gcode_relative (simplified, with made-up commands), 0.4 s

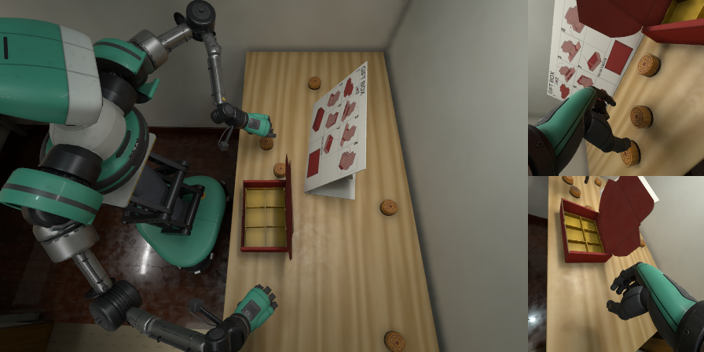R 550 -326 929, 1 0 -100, 50 86 0, 20, tips 15 29 124, 21 64 125, 4 64 125, -13 65 122, -27 67 109. L 451 250 874, 5 44 -90, -100 8 -2, 49, tips 15 -3 124, 15 -90 125, 6 -44 74, -10 -40 66, -22 -39 60. Base. Camera 597 -298 1758, -11 39 -92, 98 21 -3

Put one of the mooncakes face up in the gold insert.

T1 G91 G1 X0.0 Y0.0 Z0.0 A0.0 B0.0 C0.0 S19.9
T2 G91 G1 X9.2 Y2.0 Z-54.1 A0.2 B0.2 C0.0 S40.4
T2 M100 (thumb) 0.1 -6.2 -0.7
T2 M100 (index) 0.0 4.3 0.0
